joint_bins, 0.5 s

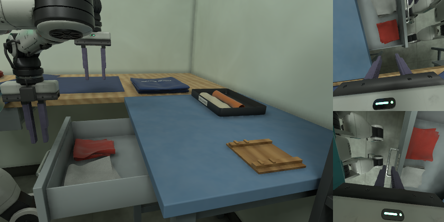R joints 95 20 -106 135 -97 77 32, 240 -56 803, 0 0 -100, 99 -10 0, 19. L joints 105 44 -93 108 -74 89 -34, 425 158 942, -2 -11 -99, -99 13 0, 51. Torso joints 288. Base. Camera 355 -735 1087, 37 88 -31, 93 -38 3

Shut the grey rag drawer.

111 122 110 120 101 121 132 44 128 128 128 128 128 128 128 101 128 128 128 128
